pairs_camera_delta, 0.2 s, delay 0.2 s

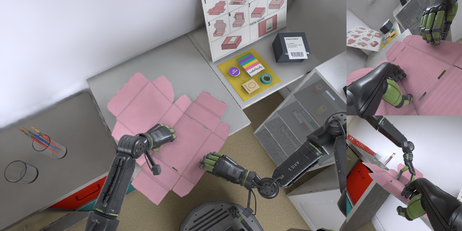R 126 201 885, -55 5 83, -70 -57 -43, 30, tips 15 24 124, 21 69 125, 4 70 125, -12 70 121, -28 71 110. L -37 111 913, 0 34 94, -78 58 -22, 50, tips 15 -15 124, 21 -81 125, 4 -80 125, -12 -81 122, -28 -82 109. Base. Camera 903, -2 -38 -92

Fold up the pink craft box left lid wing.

R: position x=-2 y=+0 z=+1 grip=+1 thumb thumb_x=+0 thumb_y=+0 thumb_z=+0 index index_x=+0 index_y=+0 index_z=+0 middle middle_x=+0 middle_y=+0 middle_z=+0 ring ring_x=+0 ring_y=+1 ring_z=+0 little little_x=+0 little_y=+0 little_z=+0 | L: position x=-4 y=+9 z=+10 rotation rx=-1.3 ry=-0.8 rz=+0.1 grip=+1 thumb thumb_x=+1 thumb_y=+3 thumb_z=+1 index index_x=+0 index_y=+5 index_z=+0 middle middle_x=+0 middle_y=+0 middle_z=+0 ring ring_x=-1 ring_y=+5 ring_z=-1 little little_x=+0 little_y=+0 little_z=+0 | base forward=+0 left=+0 turn_left=+0.0
